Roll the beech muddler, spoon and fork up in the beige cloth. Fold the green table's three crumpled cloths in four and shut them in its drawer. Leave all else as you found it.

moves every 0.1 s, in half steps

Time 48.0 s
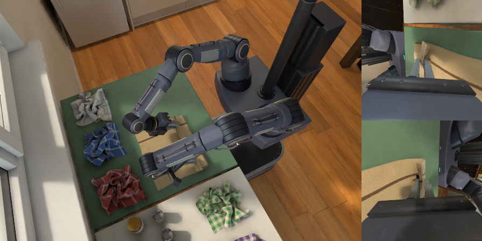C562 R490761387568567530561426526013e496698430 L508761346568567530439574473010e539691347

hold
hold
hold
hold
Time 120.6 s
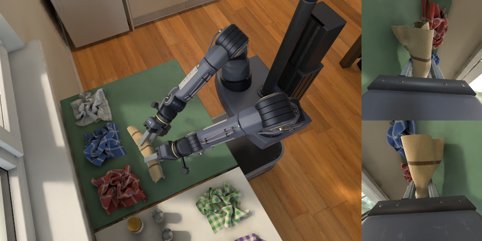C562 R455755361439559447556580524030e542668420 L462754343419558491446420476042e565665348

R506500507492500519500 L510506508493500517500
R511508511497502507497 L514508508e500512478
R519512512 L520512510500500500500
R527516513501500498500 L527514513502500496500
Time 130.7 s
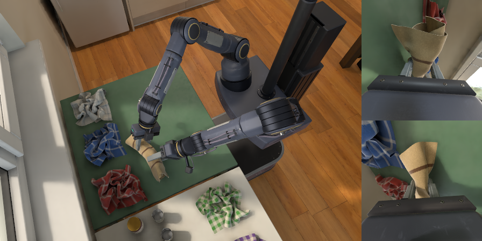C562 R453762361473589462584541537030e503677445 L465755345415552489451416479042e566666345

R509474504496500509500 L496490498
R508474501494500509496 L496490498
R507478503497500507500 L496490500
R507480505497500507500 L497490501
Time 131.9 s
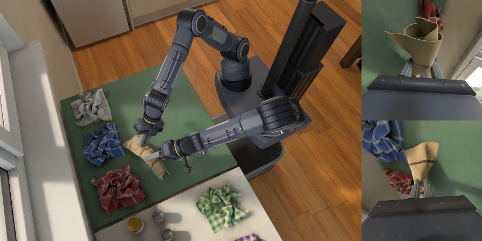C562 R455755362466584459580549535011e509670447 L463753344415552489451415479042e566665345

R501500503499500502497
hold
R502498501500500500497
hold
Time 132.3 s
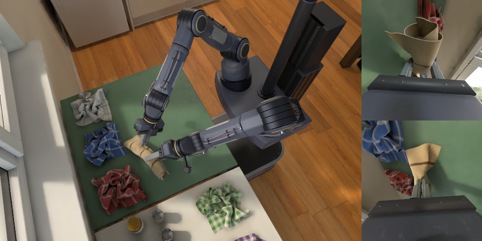C562 R455755362465584459579550535003e509670447 L463753344415552489451415479042e566665345

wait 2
R503500503 L504500502
R505500504500500500506 L506502502
R507502503 L507508505
R509504504 L509512506
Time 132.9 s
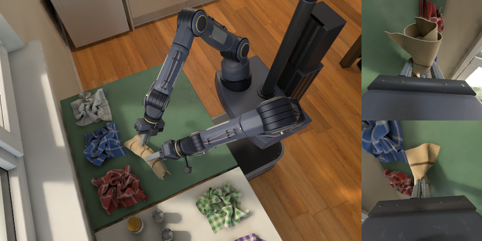C562 R455756362465584459580550535003e509669447 L464754344415551489451415479042e566666345

R512508507 L512516507
R516508509500500500506 L517518507
R520508510 L519518508501500498500
R524508510 L520518508502500494500
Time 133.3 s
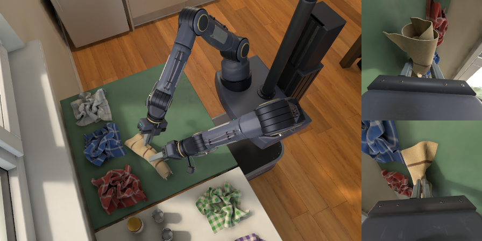C562 R458758363465584459580550534004e511668447 L467758346415552489451416478042e565667344

R524506510 L522516509504500491500
R524506510 L524514510505500487500
R523506512 L523514512507500483500
R524504510 L521512511507500483500
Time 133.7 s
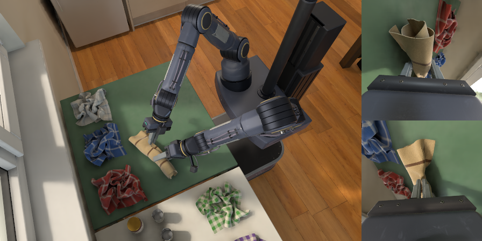C562 R463759365465584459580550535004e514666448 L471761347419558491445420475042e566665346

R520504510 L520510508506500481500
R520506508 L520508508506502479500
R520504508 L520506510509502478500
R519504508 L519506508509500478500
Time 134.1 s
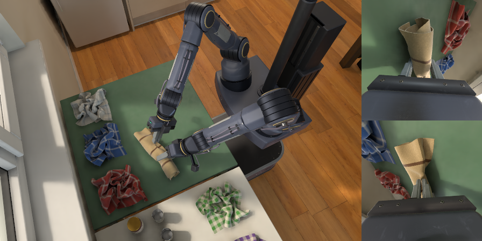C562 R467761367465584459580550535004e516664448 L475764349430571496433432471042e567662351

R517502507 L517506507509500478500
R517502507 L515504506508500480500
R516502509 L513504505508500480500
R514504508 L510504506506500479500
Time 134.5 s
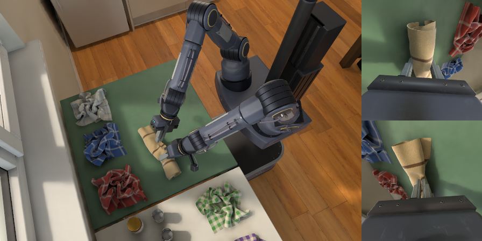C562 R470762368465584459580550535004e518663448 L478765350440580501424444467042e566661356

R511502505 L509502504505500483500
R509502504 L507500503505500487500e489500517
R507500503 L506500502504500491500
L503500503502500494500
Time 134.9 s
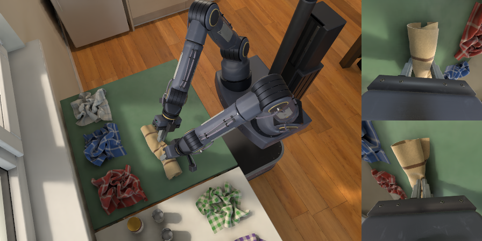C562 R472762369465584459580550535004e520662447 L479766351450586505418454464042e564660360

hold
hold
hold
R502500501500500500514 L502500501501500498503
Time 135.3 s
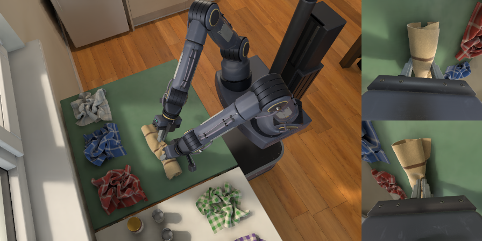C562 R472762369465584459580550535004e520662447 L479766351451587505418456464042e563660360

R502500501500500500507 L504500502502500496500
R504500502 L504502502504500491500
R506500502500500500514 L504502502505500487500
R507502505 L504504502506500485500
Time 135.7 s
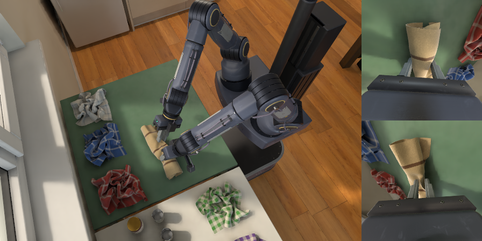C562 R473763370466584459580549535011e520662447 L480767351458590508415463463046e562661361

R507504503 L504504502507500483496
R509504504 L506506502506500485500
R509504504499500502505 L502502501504500491500
R511504505
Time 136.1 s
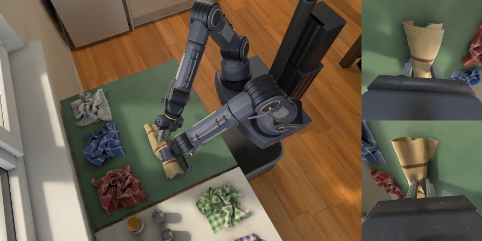C562 R474764370465584459580550534021e521661446 L480767351465593511412472462042e559663362

R511506505500500500500 L502498501502500496511
R511506505 L500498500
R510506506 L498498499501500498516
R514504508 L500496500
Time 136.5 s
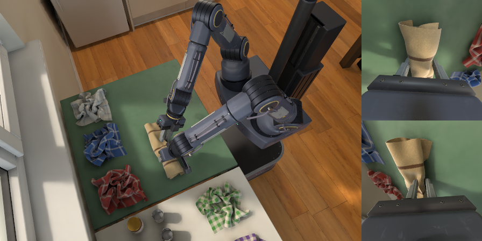C562 R476765371465584459580550534021e523661445 L480767351467594512412474461058e558663362

R515498506500500500503 L504494502500500500508
R517490507 L508482501
R516482509 L510472502
R511476509 L511464500
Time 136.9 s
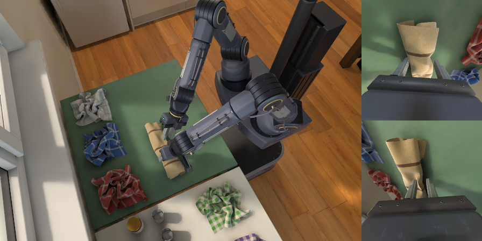C562 R480763373465584459580550534024e525659447 L481763351467594512412474461066e560662362

R505474509501500498507 L512462498
R500470511503500493500 L510464497499500497500
R497468514505500489504 L510466496
R492464520507500483500 L509464493502500496500
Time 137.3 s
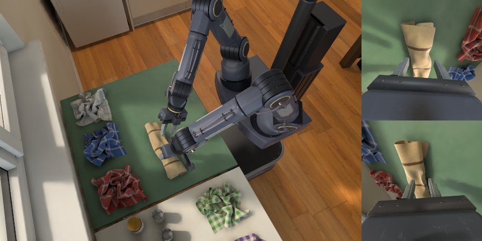C562 R479757375470587461582544536035e523658454 L483756350468594512411475461066e565659363

R491462522509500478505 L510464491502500496500
R491464522509500478500 L507468492502500496500
R492470519508498481500 L507474494502500496500e505498504
R495478513505498487500 L507480494502500496500e500500504
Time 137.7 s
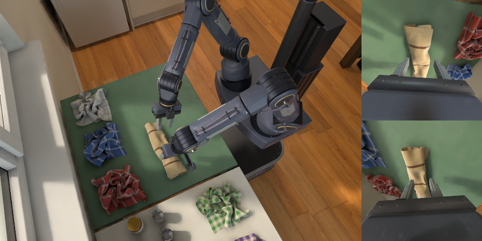C562 R477751379482593466587530538040e517660462 L485750349471595513411478461066e567658363

R499486508502500490500 L505488498
L503494499
R502496501
hold
hold
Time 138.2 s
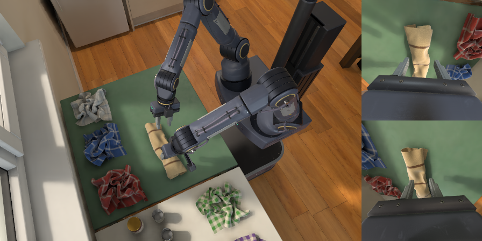C562 R477749380487594467589526538040e516660463 L485749348472595514410479461066e568658363

R496498505501502498500 L498498504503498499500
R487496510500506496500 L491496505503494499494
R476494516499510493500 L483494506505490498500
R467492523498514488500 L475492509508486497488
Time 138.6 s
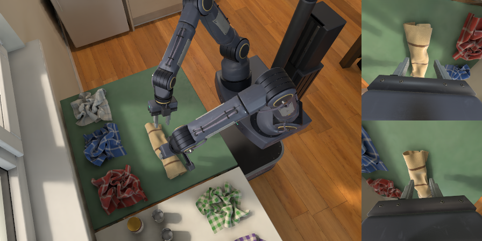C562 R474748382488594468591523535040e515661464 L483748349472595515412481457066e566658364

R453492531497520486500 L465492512511478494500
R445492534496524483500 L457492515511474494483
R439492533496528483500 L452492517513472495500
R439494529495528485500 L450494516514472497495
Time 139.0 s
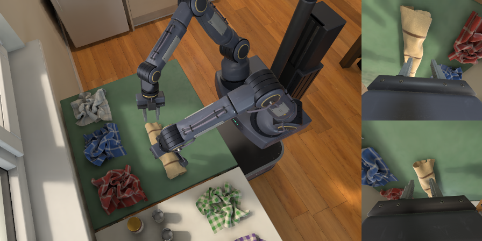C562 R462747388494594467598513518040e510664466 L474747351473595518420489440048e558662365

R437496526495528487500 L449496514514472497500
R440496521494528489500 L448498516512474496497
R439498516494530489500 L444498516512472498500
R441498513493528491500 L444498516512472498500
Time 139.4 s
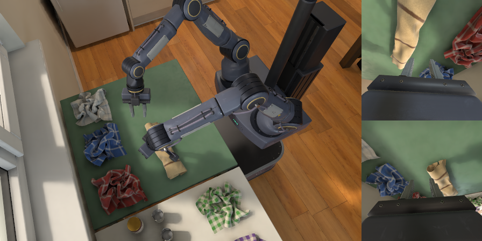C562 R450746392496593465600504499040e504668466 L463747354472594521432496427040e550669367

R440502510494528493500 L444502516511472500500
R438508503494528493494 L444508516510472502494
R440516499493530497500 L442516515507470503500
R438524498493532501500 L440524514504468506500e462538525
